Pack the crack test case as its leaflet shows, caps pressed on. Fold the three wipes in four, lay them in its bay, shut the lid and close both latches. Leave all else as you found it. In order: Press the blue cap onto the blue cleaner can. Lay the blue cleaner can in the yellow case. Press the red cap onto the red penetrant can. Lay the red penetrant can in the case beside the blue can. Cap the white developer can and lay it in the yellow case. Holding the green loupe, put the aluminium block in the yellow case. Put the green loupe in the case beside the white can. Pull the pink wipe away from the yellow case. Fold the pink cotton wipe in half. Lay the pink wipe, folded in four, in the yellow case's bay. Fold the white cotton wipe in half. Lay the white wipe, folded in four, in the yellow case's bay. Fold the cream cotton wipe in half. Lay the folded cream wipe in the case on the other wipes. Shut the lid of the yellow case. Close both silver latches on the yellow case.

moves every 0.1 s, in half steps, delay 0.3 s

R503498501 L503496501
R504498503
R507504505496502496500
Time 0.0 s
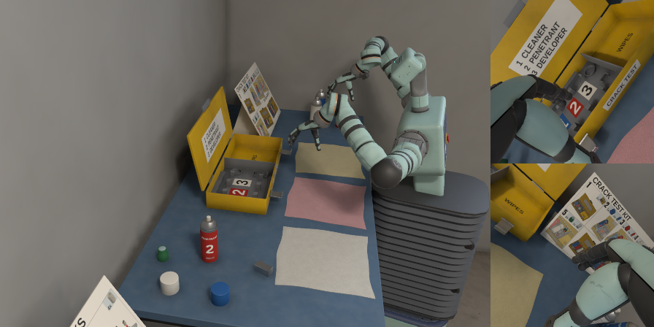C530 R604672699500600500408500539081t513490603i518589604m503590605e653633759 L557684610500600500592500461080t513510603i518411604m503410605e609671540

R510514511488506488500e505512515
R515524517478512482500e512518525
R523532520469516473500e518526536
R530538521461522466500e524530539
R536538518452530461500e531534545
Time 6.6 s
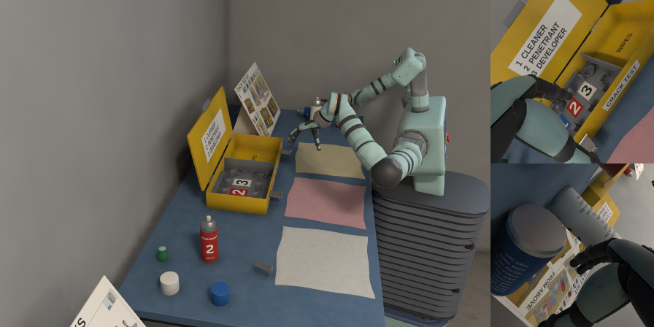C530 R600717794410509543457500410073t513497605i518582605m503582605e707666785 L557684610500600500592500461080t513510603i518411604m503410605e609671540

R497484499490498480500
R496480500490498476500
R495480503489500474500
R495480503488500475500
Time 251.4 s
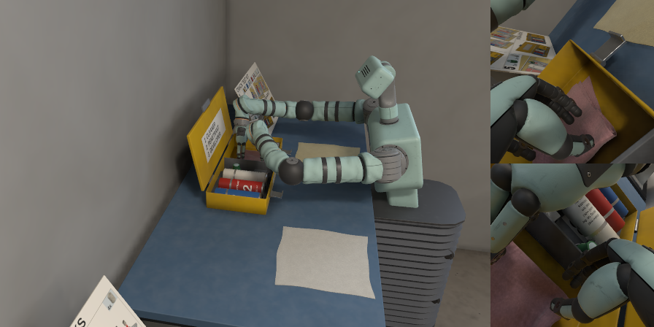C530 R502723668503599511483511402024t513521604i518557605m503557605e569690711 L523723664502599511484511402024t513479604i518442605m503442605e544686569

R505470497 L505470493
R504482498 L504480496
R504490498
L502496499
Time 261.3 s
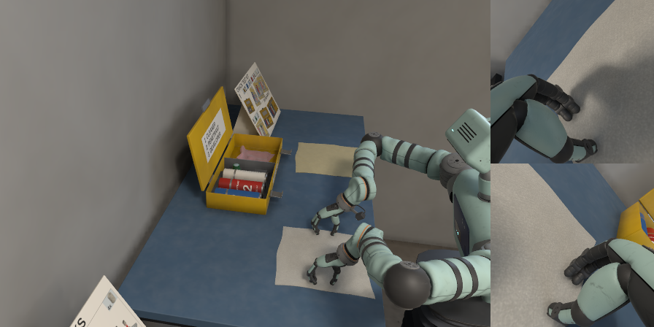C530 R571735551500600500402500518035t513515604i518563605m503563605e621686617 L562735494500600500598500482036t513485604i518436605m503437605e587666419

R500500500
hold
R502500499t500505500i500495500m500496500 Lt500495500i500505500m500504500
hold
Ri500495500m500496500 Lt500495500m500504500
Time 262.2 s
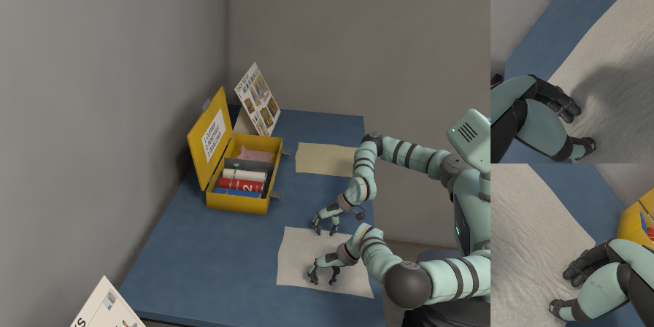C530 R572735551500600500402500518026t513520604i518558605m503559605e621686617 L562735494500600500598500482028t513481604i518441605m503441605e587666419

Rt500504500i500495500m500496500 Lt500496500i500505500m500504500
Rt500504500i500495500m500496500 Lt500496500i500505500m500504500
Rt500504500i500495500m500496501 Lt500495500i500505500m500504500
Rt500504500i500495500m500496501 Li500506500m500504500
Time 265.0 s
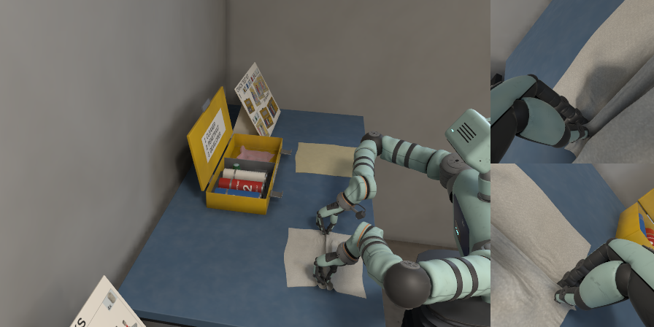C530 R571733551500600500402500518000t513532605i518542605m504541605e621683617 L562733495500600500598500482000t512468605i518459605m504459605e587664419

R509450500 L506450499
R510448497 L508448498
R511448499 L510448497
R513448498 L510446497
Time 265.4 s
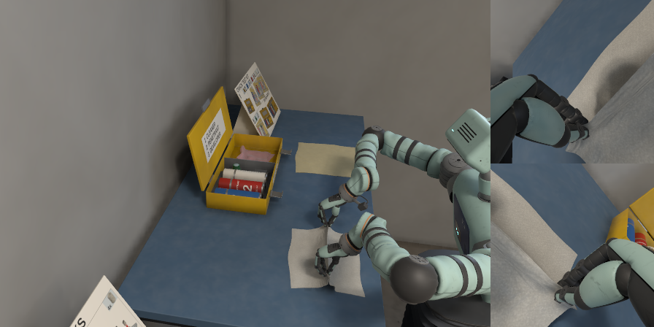C530 R572723551500600500402500518000t513532605i518542605m504541605e622677617 L563724494500600500598500482000t512468605i518459605m504459605e590658418

R513446498 L510446497
R513444498 L511446499
R513446498 L511448499
R513456498 L510454497
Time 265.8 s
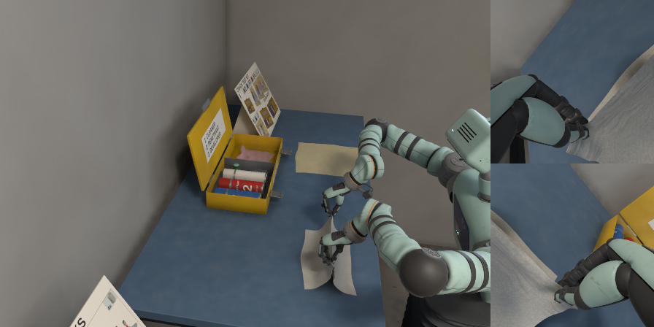C530 R575712550500600500402500518000t513532605i518542605m504541605e623669617 L564713494500600500598500482000t512468605i518459605m504459605e593652416

R510464497 L508464498
R506474499 L506476499
R504484500 L504484500
hold
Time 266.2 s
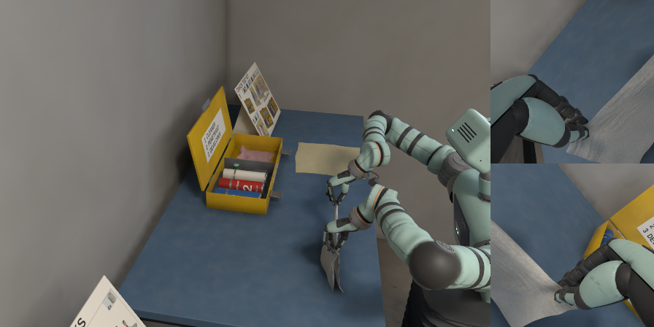C530 R577702550500600500402500518000t513532605i518542605m504541605e625662617 L566703494500600500598500482000t512468605i518459605m504459605e596647415

L502496499
hold
hold
hold
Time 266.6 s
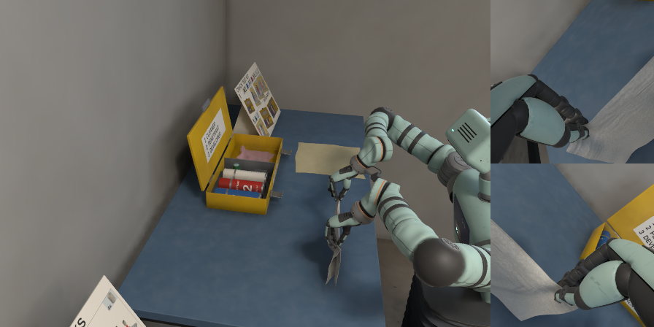C530 R577700550500600500402500518000t513532605i518542605m504541605e625661616 L567700494500600500598500482000t512468605i518459605m504459605e597647415

hold
hold
hold
hold
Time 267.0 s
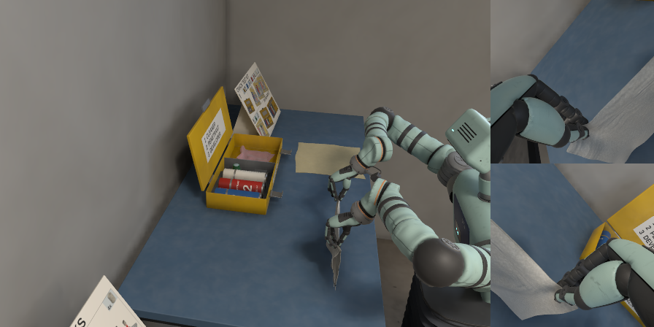C530 R577700550500600500402500518000t513532605i518542605m504541605e625661616 L567700494500600500598500482000t512468605i518459605m504459605e597646415

hold
hold
hold
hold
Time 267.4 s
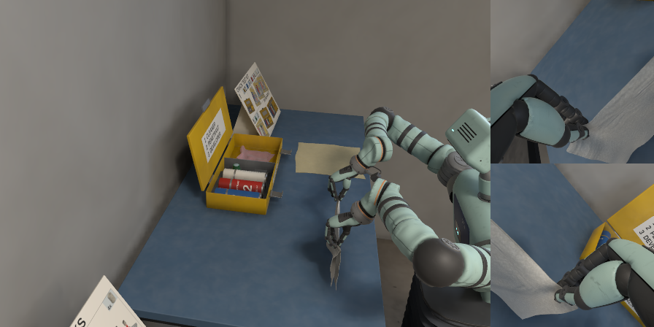C530 R577700550500600500402500518000t513532605i518542605m504541605e625661616 L567700494500600500598500482000t512467605i518459605m504459605e597647415

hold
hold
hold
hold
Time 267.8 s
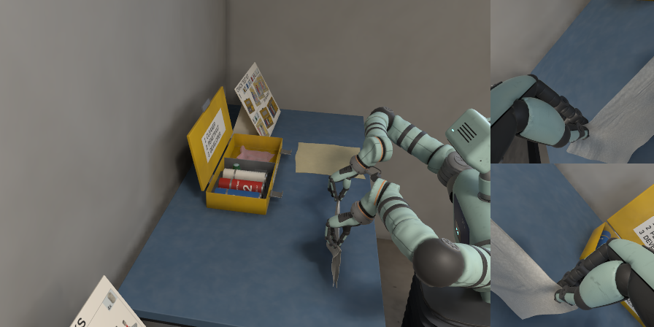C530 R577700550500600500402500518000t513532605i518542605m504541605e625661616 L567700494500600500598500482000t512467605i518459605m504459605e597647415

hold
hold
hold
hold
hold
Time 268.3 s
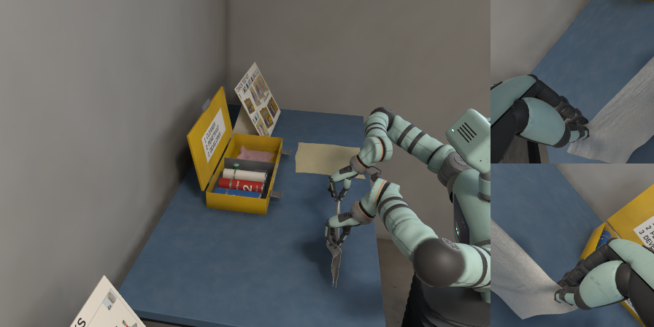C530 R577700550500600500402500518000t513532605i518542605m504541605e625661616 L567700494500600500598500482000t512468605i518459605m504459605e597647415

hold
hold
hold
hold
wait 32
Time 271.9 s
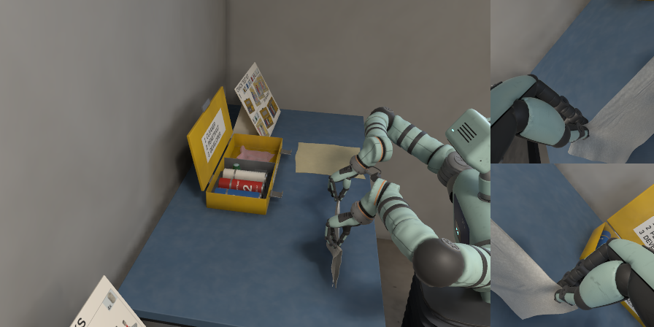C530 R577700550500600500402500518000t513532605i518542605m504541605e625661616 L567700494500600500598500482000t512467605i518459605m504459605e597647415

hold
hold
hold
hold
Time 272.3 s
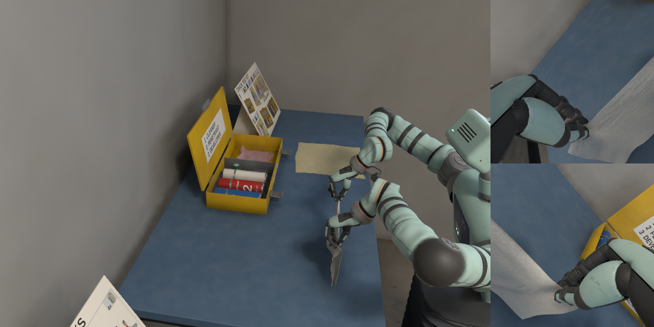C530 R577700550500600500402500518000t513532605i518542605m504541605e625661616 L567700494500600500598500482000t512467605i518459605m504459605e597647415

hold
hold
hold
R500500500 L500500500499500498500
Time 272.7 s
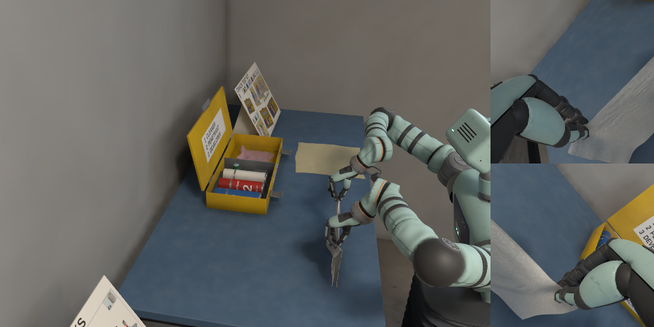C530 R577700550500600500402500518000t513532605i518542605m504541605e625661616 L567700494500600500598500482000t512467605i518459605m504459605e597647415

R496504502 L497504499
R492510502499500498500 L494510501499500498500
R487516502498500496500 L487516502500498496500
R482524504500500496500 L481522503499498494500
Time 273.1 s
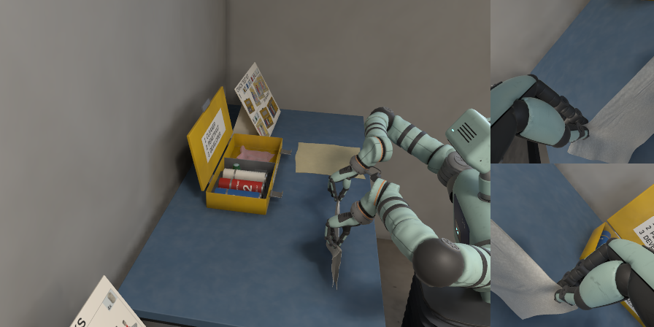C530 R577700550500600500402500518000t513532605i518542605m504541605e625661616 L566701494501600500598499482000t512467605i518459605m504459605e596647415

R476528505499500494500 L475528503499500494500
R473530504499500494500 L473530504499500494500
R471528505498500496500 L473528504500500496500
R472528507498500496500 L471526505500500496500
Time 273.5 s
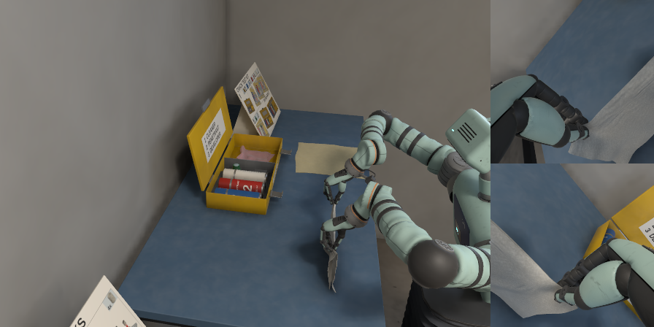C530 R573705551504600500402504518000t513532605i518542605m504541605e623666616 L563705494505600499598495483000t512467605i518459605m504459605e594650417

R471528505499500494500 L471526505498500496500
R470526506499500494500 L471526505498500496500
R470526506498500496500 L471526505500500496500
R471528505498500496500 L470528503500500496500
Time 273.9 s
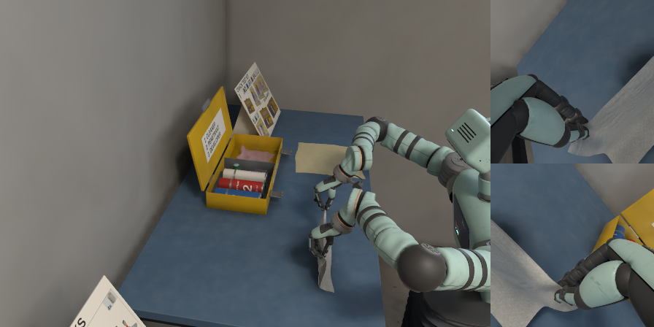C530 R566712552508600498402508518000t513532605i518542605m504541605e620671615 L556712496509600498598490483000t512467605i518459605m504459605e590655420

R471528505500500496500 L470526503500500496500
R470526506500500496500e487534487 L470526503500500496500
R470526506 L471528505500500496500
R471528505499500498500 L471526505
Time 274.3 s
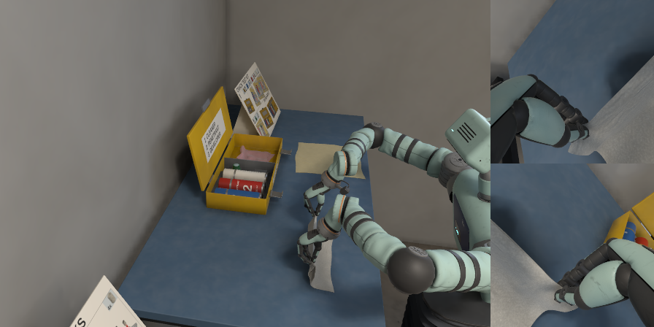C530 R559719553513599497402513518000t513532605i518542606m504541605e618676613 L549719497513599497598486483000t512467605i518459605m504459605e587660423

R471528505498500496500 L471526505499500498500
R470526506498500496500 L471526505498500496500
R471526505500500496500 L471528505500500496500
R478522504 L477522503501500497500
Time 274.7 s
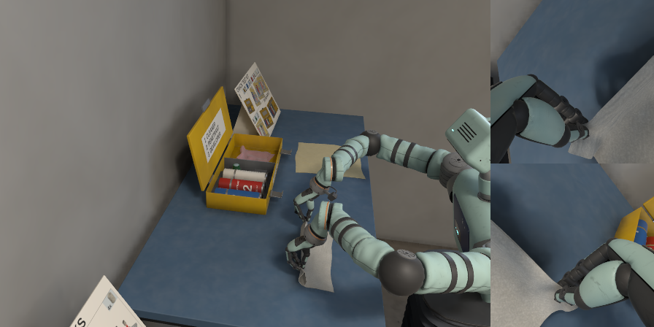C530 R552725554516599497403516518000t513532605i518542606m504541605e615683610 L542726498517599497597483483000t512467605i518459605m504459605e584665427

R484516504499500498500 L483516502499500498500
R490510503 L490508503
R495504503 L496504502
L498500501
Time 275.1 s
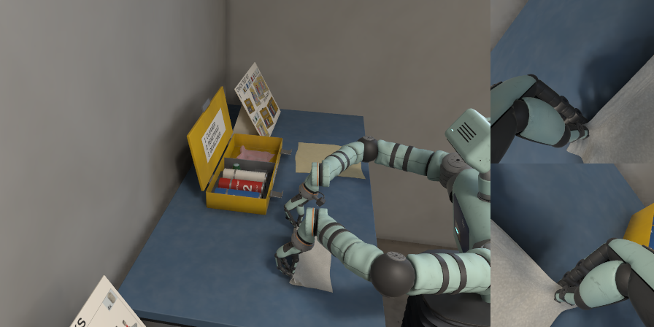C530 R546731555519598497404520518000t513532605i518542606m504541605e613686607 L536732499520598496596479483000t512467605i518459605m504459605e582669430

hold
L502498499
hold
Ri497478488 Lt505467482i496522487m500510494
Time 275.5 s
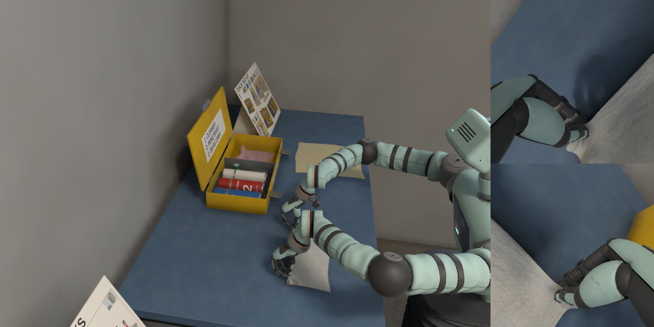C530 R545733556520598496404520518000t513532605i518542606m504541605e613687606 L535733499520598496596479483000t512467605i518459605m504459605e582670431

Rt502524489i498487494m500497497 Lt503478489i498513493m500502496
Rt500501497i500506499m499511500 Lt501500498i500492501m499489500
Rt499485499i500518501m499519501 Lt500516500i500482501m499480501
Rt499481499i498523500m499516500 Lt500520500i499478499m499482500
Rt499481500i499519499m500515499 Lt500519501i499482499m500485500
Rt500491500i499508499m500507499 Lt500509500i499491499m500493500
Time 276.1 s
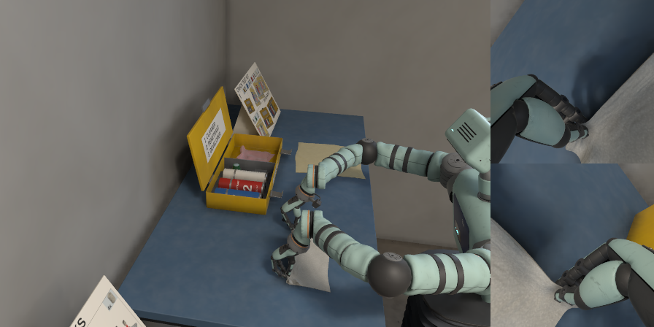C530 R545733556520598496404520518000t513533604i520544605m504546605e613687606 L535733499520598496596479483000t512467604i518455606m504454604e582670431

Rt500498500
hold
hold
Ri500499500 L502496499t500499500
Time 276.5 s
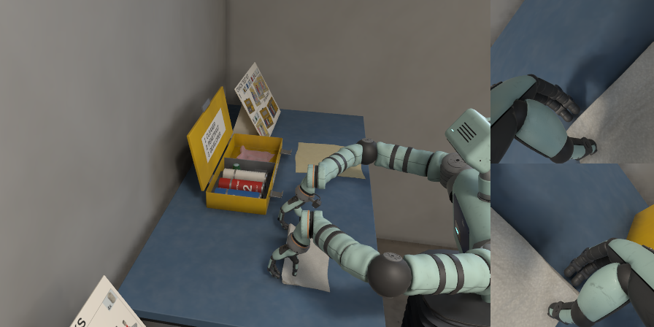C530 R545733556520598496404520518037t512514604i518564605m503563605e613687606 L535733499520598496596479483037t513486605i517436605m503436605e582670431

R498494501 L500494500
R494492501 L496492500
R494492501 L494492501
R494492501 L494492501
hold
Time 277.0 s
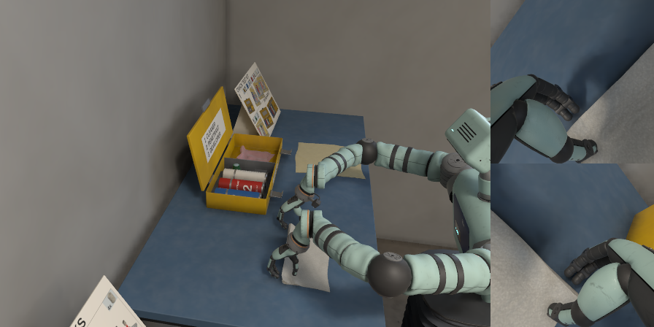C530 R544732556520598496404520518036t513515604i518563605m503563605e612687606 L534733499520598496596479483036t513485604i517436605m503436605e582670431

hold
L503496501
hold
L502496499
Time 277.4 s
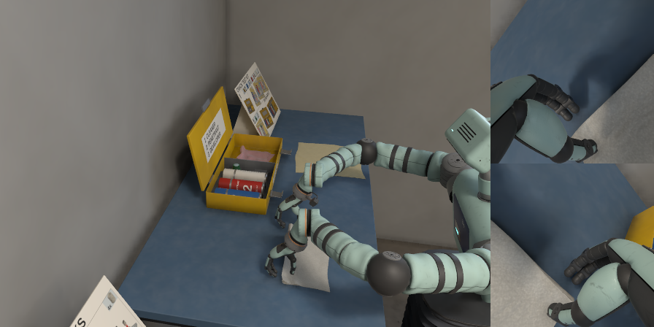C530 R543732556520598496404520518036t513515604i518563605m503563605e612686605 L533732500520598496596479483036t513485604i517436605m503436605e582670432

R504492498 L504492498
R505486497502498504500 L506488499502502504500
R508478498502498508500 L511480499502504508500
R510472497501496511500 L513470498503504510500
R512464496501490511500 L519464497504508512500e509480482
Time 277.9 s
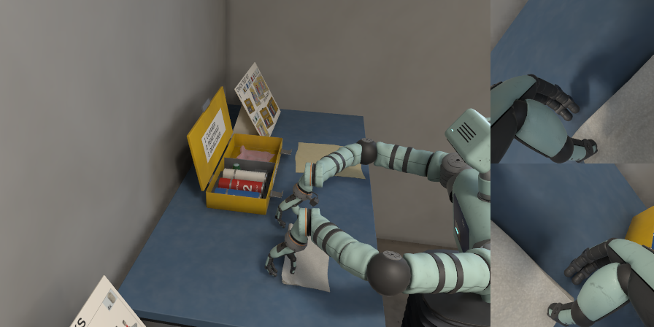C530 R543731556519598497403519517036t513515604i518563605m503563605e612686605 L533731500519598496596480482036t513485604i517436605m503436605e582669431

R513462494501486511500 L524462499504514512500
R512466492499482512500 L529466499504520512500
R511474490501476511500 L529472499504526509500
R510478488500472509500 L530478498503528505500
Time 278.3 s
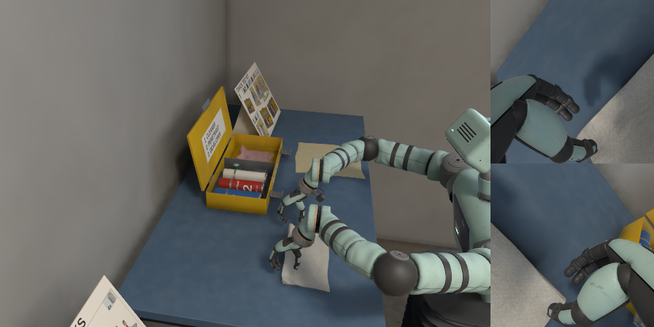C530 R545724555511599499401511511036t513515604i518563605m503563605e614684608 L537724499511599498596489475036t513485604i517436605m503436605e584665426

R509482491498468505500 L533482499503530505500
R508484489500468504500 L535484503503532505500
R507484488500468504500 L533484504502534504500
R506486486498466505500 L531486505501534502500
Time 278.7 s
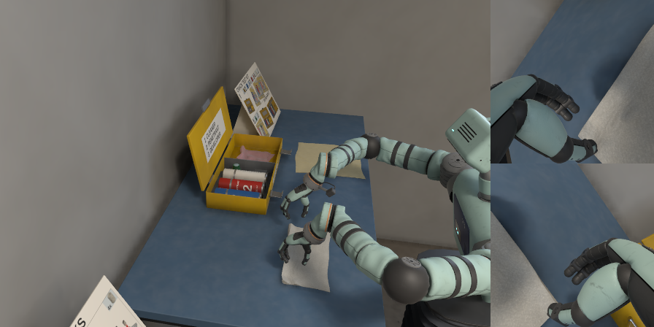C530 R546720553504600500401504490036t513515604i518563605m503563605e617684612 L543720499504600499589496455036t513485604i517436605m503436605e587664419

R505490484497466504500 L530488507503532501500
R503492483499468503500 L528492511503532501500
R501494479500468500500 L525494514501534502500
R500496478500466500500 L524494517500534500500
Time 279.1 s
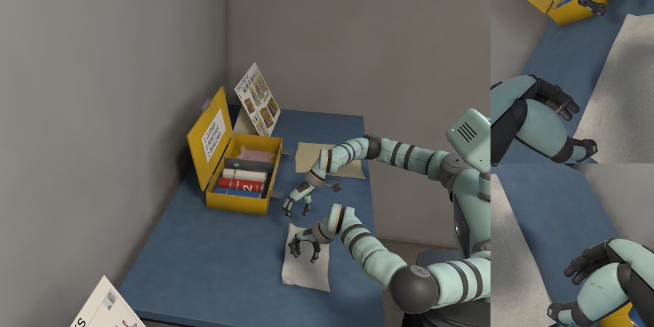C530 R547717550501600500406501465036t513515604i518563605m503563605e618686613 L550717501501600500575499434036t513485604i517436605m503436605e589665415

R500496478498466501500 L523496520502534499500
R500496478498466501500 L524498522502534499500
R497496477500466500500 L523498520500534500500
R497498477500468500500 L521498521500532500500
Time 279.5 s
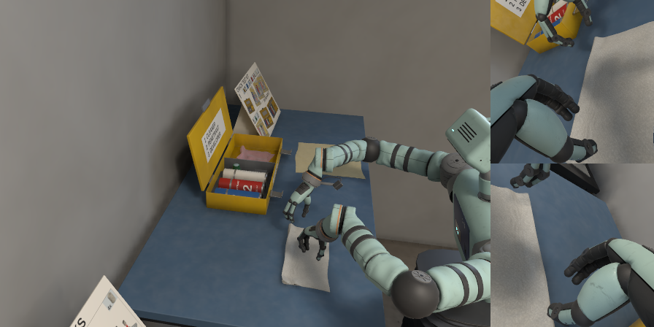C530 R547717545500600500419500442036t513515604i518563605m503563605e616688610 L554717504500600500556500417036t513485604i517436605m503436605e589667414

R499498476500468500500 L520498522500532500500
R498500474500466500500 L520500523500534500500
R498500474501466502500 L517500525502534499500
R497502472501468502500 L515502526502534499500
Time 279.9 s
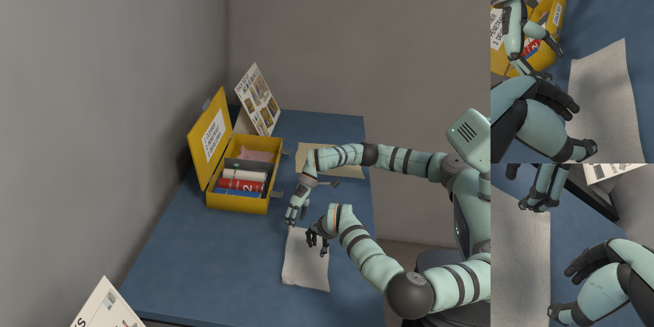C530 R546717540501600500436500423036t513515604i518563605m503563605e613690605 L559717509500600500533500405036t513485604i517436605m503436605e587670417

R497502470498468501500 L513502527500534500500
R499502471498466501500 L512504528500532500500
R499502471500468500500 L512502528500532500500
R497502477500474500500 L510502524500528500500
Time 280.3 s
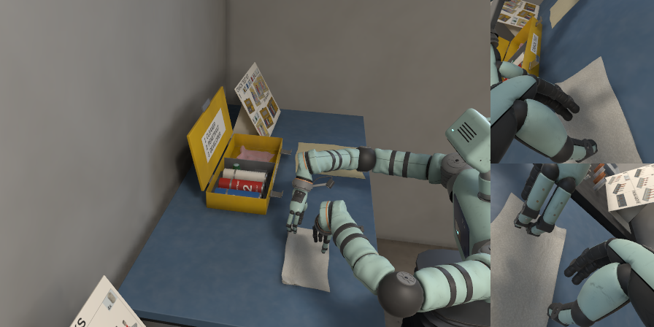C530 R544718534500600500458500409036t513515604i518563605m503563605e609692598 L562718515500600500507500400036t513485604i517436605m503436605e584674422

R499502480500478500500 L509502518500522500500
R502500486501484502500 L506500513500514500500
R503498492501492502500 L505498506500508500500
L504498503
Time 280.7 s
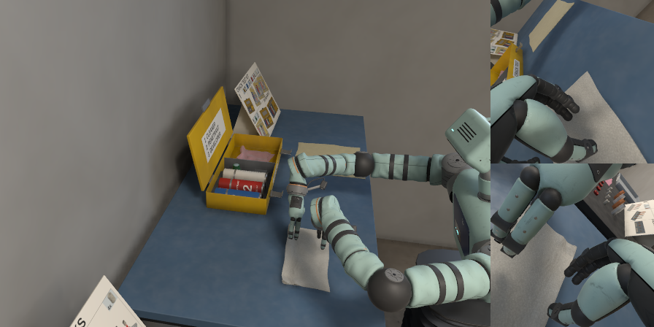C530 R544719528501600500478500402036t513515604i518563605m503563605e605692590 L563719520501600500485500401036t513485604i517436605m503436605e582678429

R503496501
R503496501500500500500
hold
R502498499
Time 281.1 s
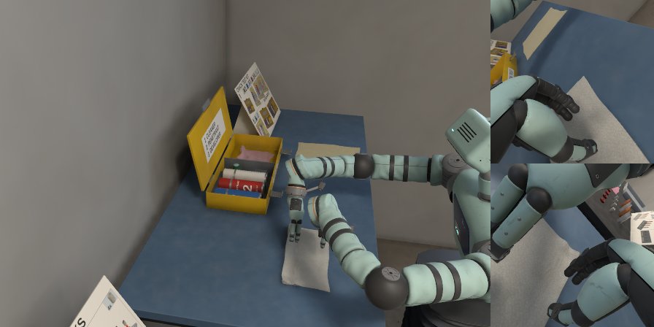C530 R543719527500600500482500402036t513515604i518563605m503563605e605692589 L564719521501600500482500402036t513485604i517436605m503436605e582678430

R502504499 L503504501
R503512501 L504514503e498504505
R504526498500502500500 L504526504499502503500
R503536496 L504534504
R503538496500502500500 L504538504
